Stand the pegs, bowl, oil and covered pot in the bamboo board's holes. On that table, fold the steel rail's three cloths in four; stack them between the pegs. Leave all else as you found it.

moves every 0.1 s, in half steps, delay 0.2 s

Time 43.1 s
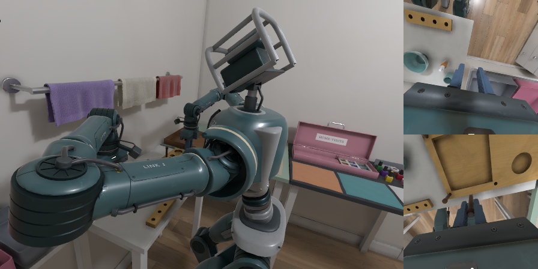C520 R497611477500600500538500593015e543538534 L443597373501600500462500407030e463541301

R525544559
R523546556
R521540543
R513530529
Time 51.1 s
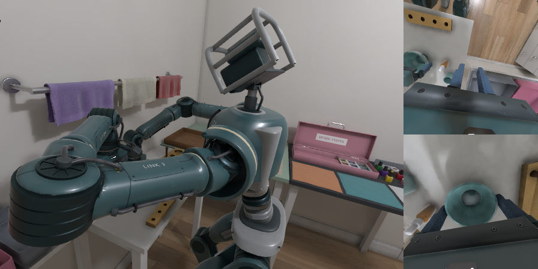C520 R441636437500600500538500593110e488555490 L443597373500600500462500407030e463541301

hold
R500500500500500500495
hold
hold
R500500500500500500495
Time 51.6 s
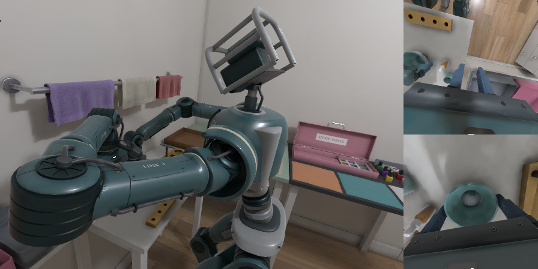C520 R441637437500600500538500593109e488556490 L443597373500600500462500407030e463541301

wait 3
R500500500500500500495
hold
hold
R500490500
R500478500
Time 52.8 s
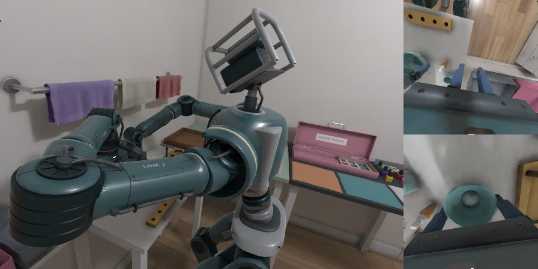C520 R441631437500600500538500593103e489553491 L443597373501600500462500407030e463541301

R518434509
R530430514
R538440521
R542454528
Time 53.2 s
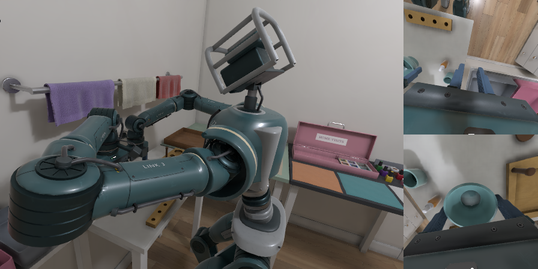C520 R443618438500600500538500593103e490547493 L443597373501600500462500407030e463541301

R540474538e531474542
R540488547
R544496558
R546498571
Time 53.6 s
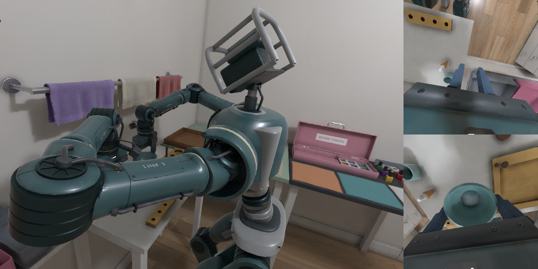C520 R452610445500600499538501593103e496540502 L443597373501600500462500407030e463541301

R549498580
R550498587
R551498593e578496563
R553498596
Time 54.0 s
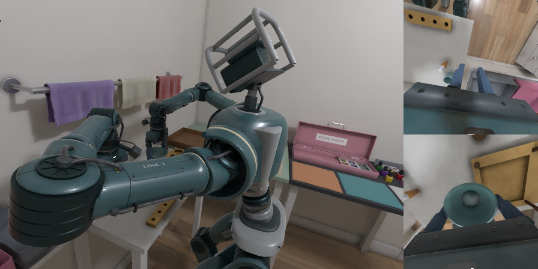C520 R462610460500600499538501593103e507539515 L443597373501600500462500407030e463541301

R550496596
R548498595
R543500590
R542500584
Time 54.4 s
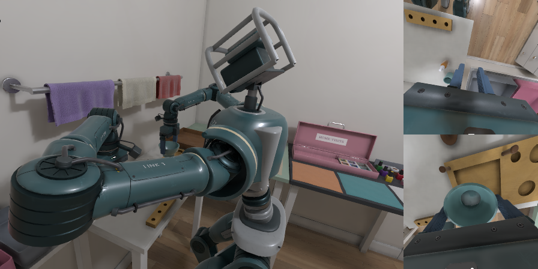C520 R473609480500600499538501593103e526539528 L443597373501600500462500407030e463541301

R537500578e576510523
R532502574e567508516
R530506570e564514514
R529510568e560518511
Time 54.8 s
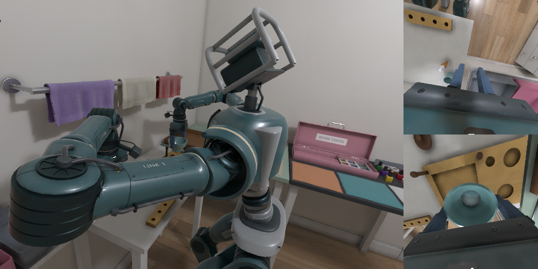C520 R481610498500600499538501593103e544543535 L443597373501600500462500407030e463541301

R528510566e554520508
R526510563e553518506
R521510552e538514503
R515508537e530508502
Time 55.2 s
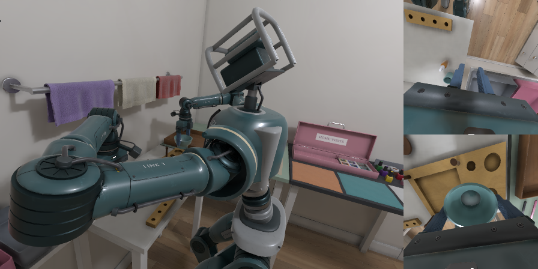C520 R487612512500600499538500593103e556546538 L443597373500600500462500407030e463541301

R508504519e512504501
R501500506501500502500e504502500
Re504498500
hold
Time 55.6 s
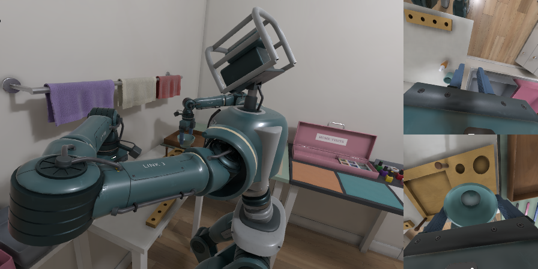C520 R490613519501600500538500593103e562548538 L443597373500600500462500407030e463541301

hold
R514510501
R530524505
R545538508
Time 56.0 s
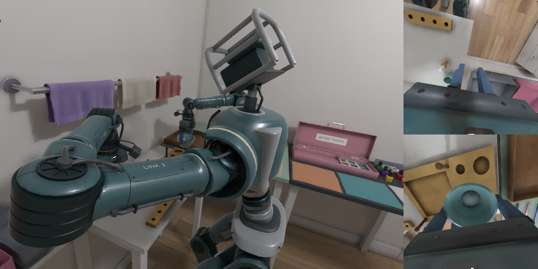C520 R490613519500600500538500593103e563548538 L443597373501600500462500407030e463541301

R549542511
R543542509
R532538506
R520534503
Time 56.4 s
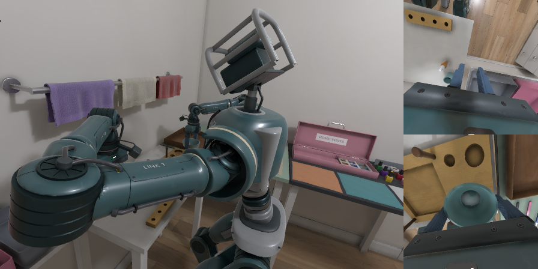C520 R500621521500600500538500593103e571552538 L443597373500600500462500407030e463541301

R511528503
R504520503
R501512502
R500506500
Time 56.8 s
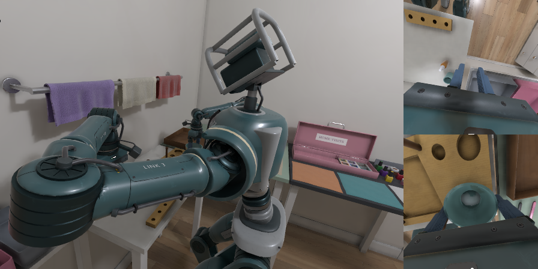C520 R503628522500600500538500593103e575555537 L443597373500600500462500407030e463541301

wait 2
R500498500
hold
R500502500
R500506500
R501510502
